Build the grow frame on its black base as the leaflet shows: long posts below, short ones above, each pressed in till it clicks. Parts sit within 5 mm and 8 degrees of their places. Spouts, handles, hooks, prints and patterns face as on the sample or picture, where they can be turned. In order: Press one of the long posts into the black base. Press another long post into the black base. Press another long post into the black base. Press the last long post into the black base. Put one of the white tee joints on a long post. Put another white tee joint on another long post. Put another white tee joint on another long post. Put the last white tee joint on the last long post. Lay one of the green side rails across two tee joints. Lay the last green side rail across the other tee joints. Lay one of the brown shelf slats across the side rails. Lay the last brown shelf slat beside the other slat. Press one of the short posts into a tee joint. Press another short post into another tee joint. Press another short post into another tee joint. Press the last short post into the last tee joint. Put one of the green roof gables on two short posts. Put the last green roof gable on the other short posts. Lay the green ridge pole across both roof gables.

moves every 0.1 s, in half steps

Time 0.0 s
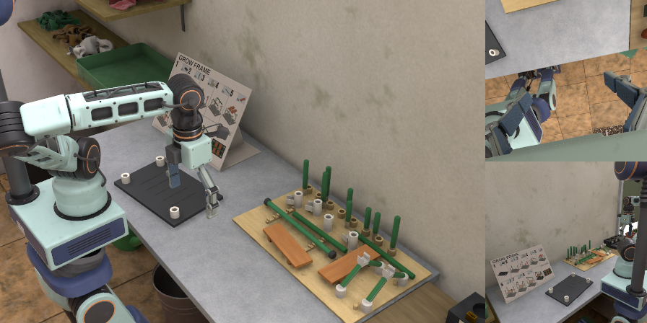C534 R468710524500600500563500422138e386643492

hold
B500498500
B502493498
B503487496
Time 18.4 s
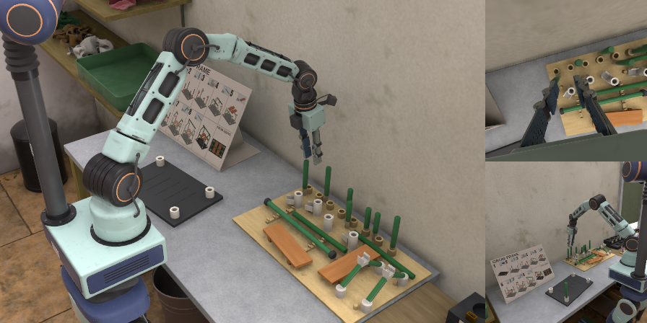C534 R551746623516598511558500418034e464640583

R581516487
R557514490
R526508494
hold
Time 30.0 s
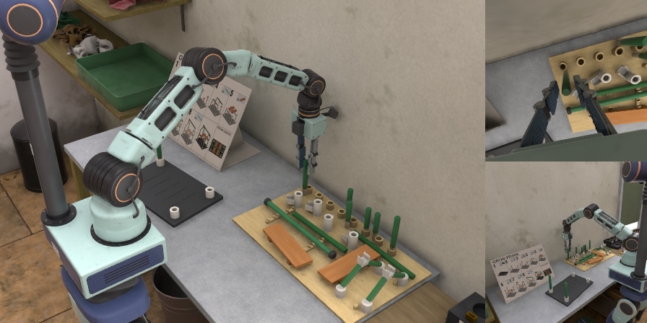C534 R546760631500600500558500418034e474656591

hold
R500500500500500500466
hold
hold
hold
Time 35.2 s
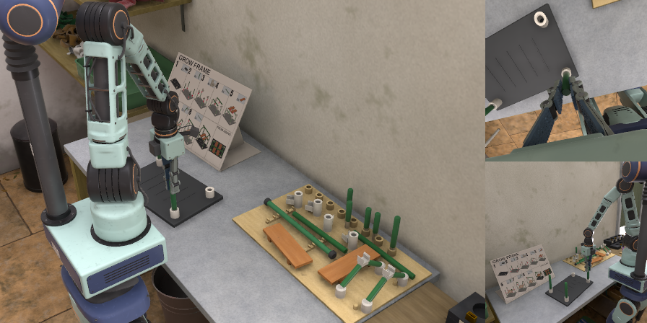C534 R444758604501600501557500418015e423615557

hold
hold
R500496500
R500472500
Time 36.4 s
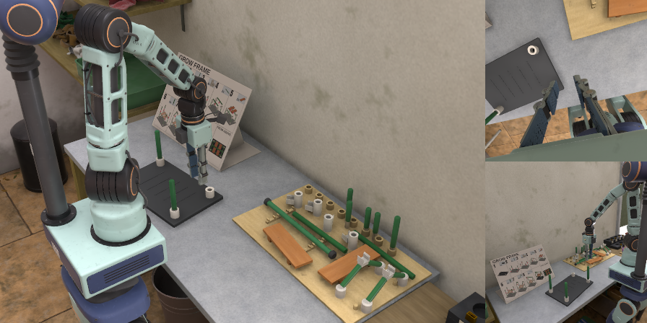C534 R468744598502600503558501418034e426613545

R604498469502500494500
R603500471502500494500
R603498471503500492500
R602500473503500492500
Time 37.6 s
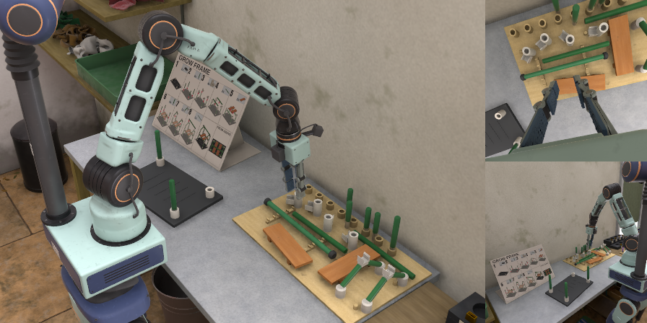C534 R536744579513599510558500418034e454624564

R603502471503500492500
R604502472505500494500
R606502471505502494500
R603504471503502492500
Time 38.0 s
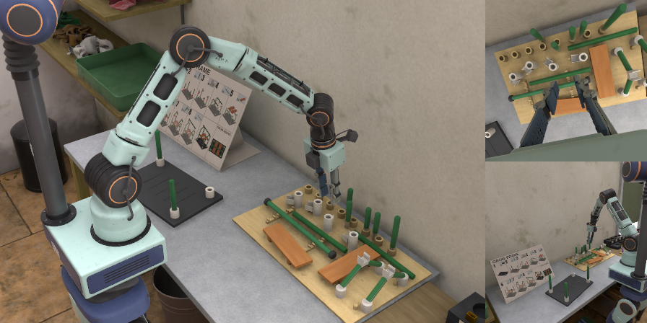C534 R559744572516598512558501418034e470633564

R603504471503500492500
R604504472505500494500
R604506469505500494500
R603508471503500492500
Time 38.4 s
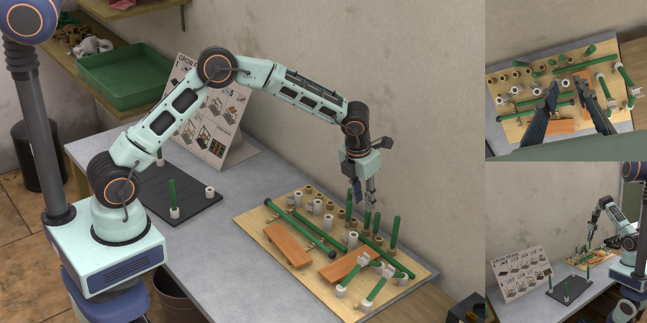C534 R581745566520597515558501418034e485645560

R599510473
R585512478
R565514483
R533508492
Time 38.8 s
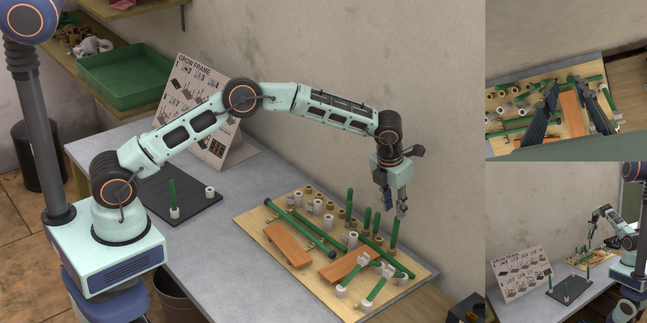C534 R599748561521597515558500418034e498661554

hold
hold
hold
R504528501501500498500
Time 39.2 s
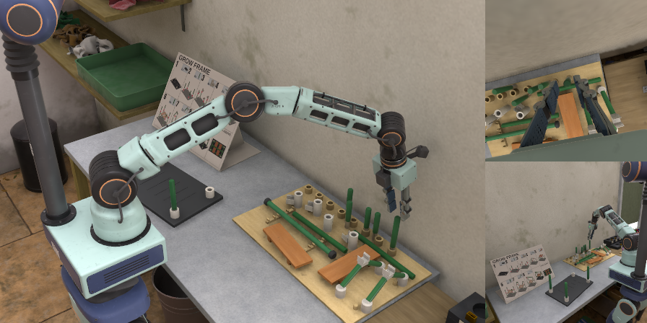C534 R600748561522596516558500418034e499662554

R504552501e509522509
R502554501
R500536503
R500520500
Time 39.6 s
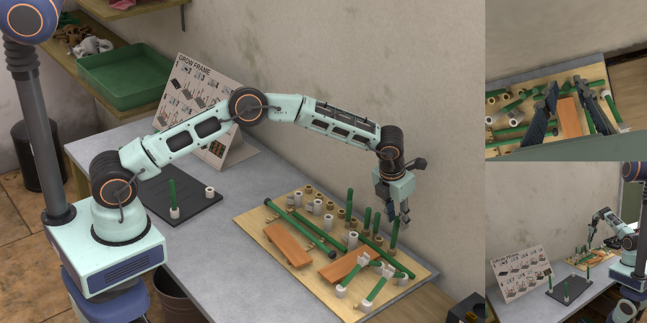C534 R601758561523596516558500418034e501666555

hold
R500500500
R499500502500500500466
hold
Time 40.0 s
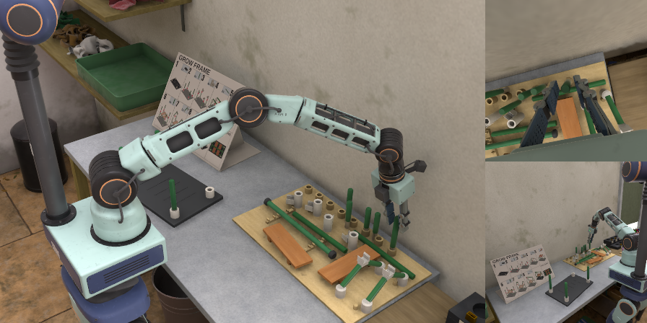C534 R601759561523596516558500418031e501666555

hold
hold
hold
hold
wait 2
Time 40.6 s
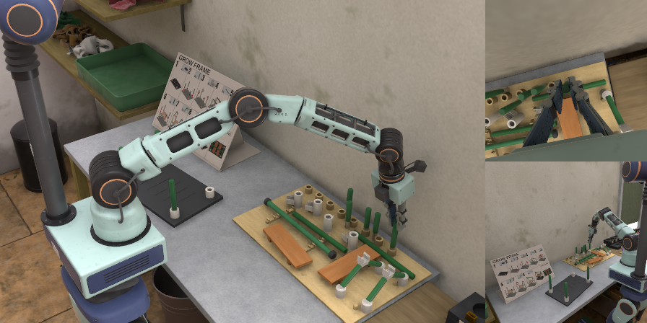C534 R601759561523596516558500418015e501666555

R500472500
R497446500
R481438509
R460450521
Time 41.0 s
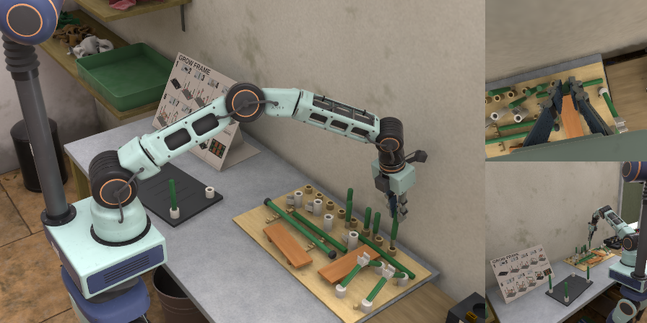C534 R600750562523596516558500418015e498661555

R436456533
R418464542
R409472547
R407480549
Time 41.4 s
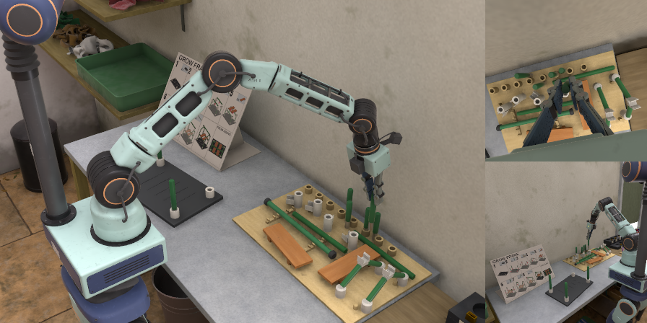C534 R583742570524596516558500418015e484644561

R407484549
R406486548e427448521
R405488549e427454519
R407492549
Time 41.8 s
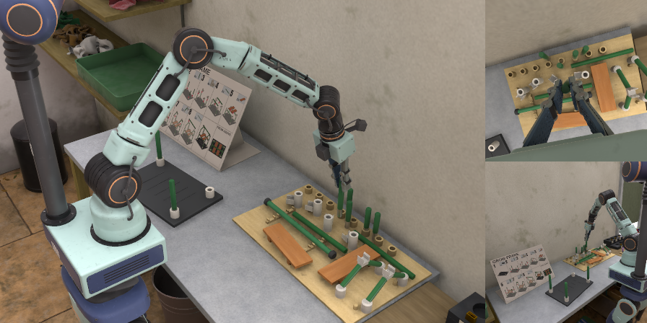C534 R562739581524596516557499418015e467632565

R407494549
R407494549
R407494549
R407496549
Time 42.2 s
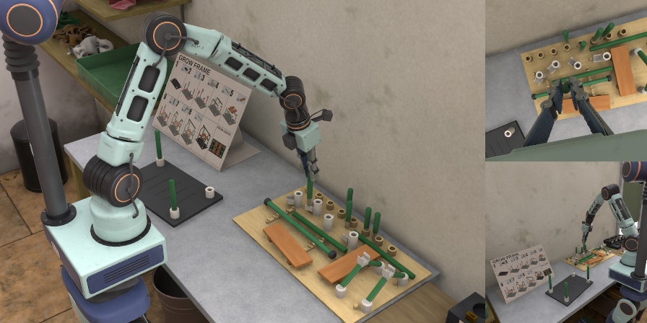C534 R542738592523596516557499418015e452624565

R407498549
R406500551
R406502551
R407502549
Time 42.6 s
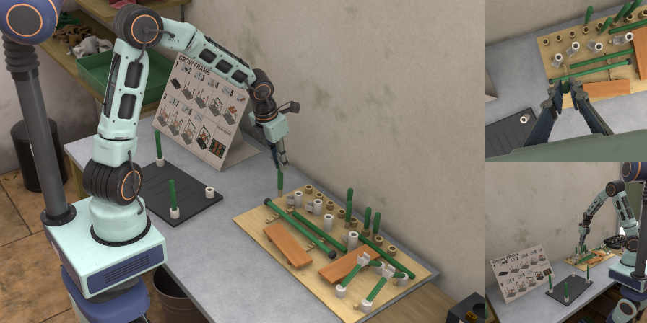C534 R521738602523596515557499418015e439619562

R407504549
R407504549e454490491
R407506549
R407510549
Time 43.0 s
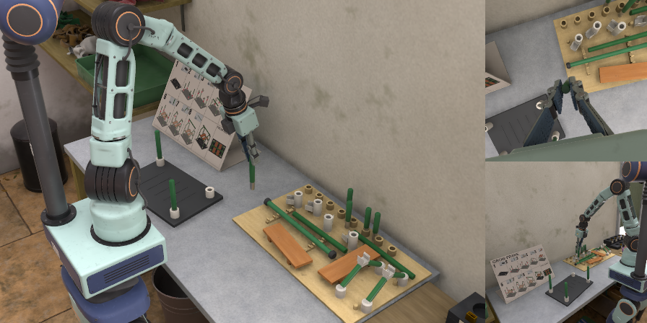C534 R501738613523596515557499418015e430617560

R406514551
R407516549
R409520547
R414528544
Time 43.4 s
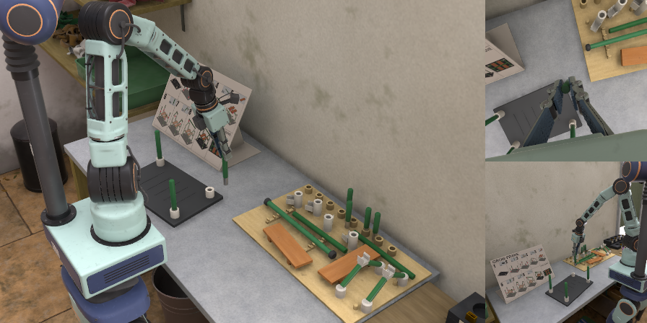C534 R480742624523596515558499418015e423616561

R432536535
R458538524
R480524510502500501500
R493508502
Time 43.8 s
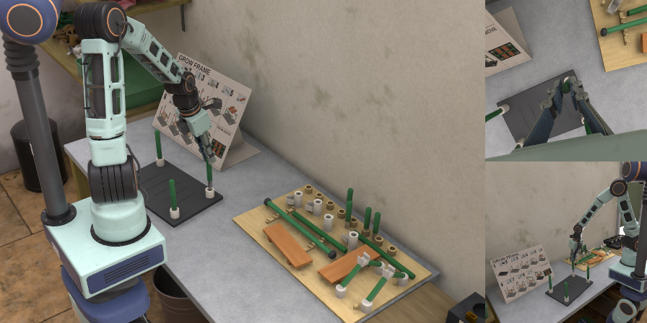C534 R470749629523596515557499418015e419619567

hold
hold
hold
hold
